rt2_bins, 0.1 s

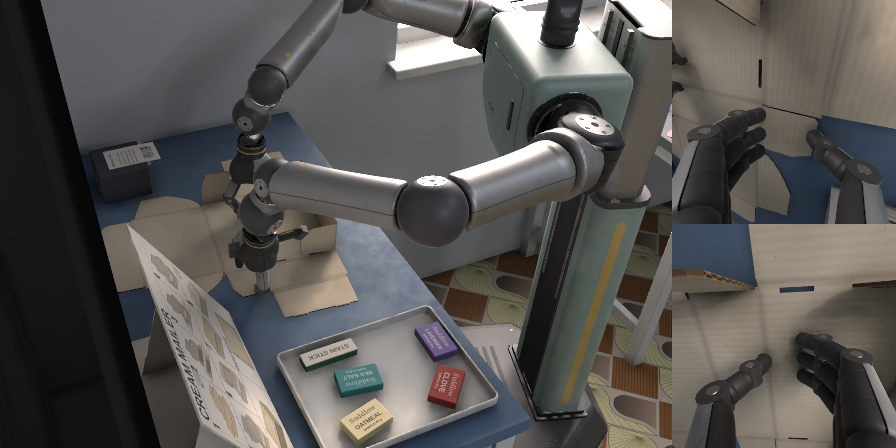R 627 -76 822, 6 1 -100, -97 -25 -6, 26, tips 0 -22 145, 23 21 147, 0 21 146, -23 21 146. L 623 141 833, 9 -38 -92, -22 89 -39, 44, tips 0 34 146, 23 -28 147, 0 -28 147, -23 -28 147. Base. Camera 597 1234 1820, -9 -78 -62, -99 11 1

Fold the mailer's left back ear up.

0 128 128 128 128 128 128 189 128 128 128 128 128 128 128 128 128 128 128 128 128 128 129 128 128 128 197 128 128 128 128 128 128 128 128 128 128 128 128 128 128 128
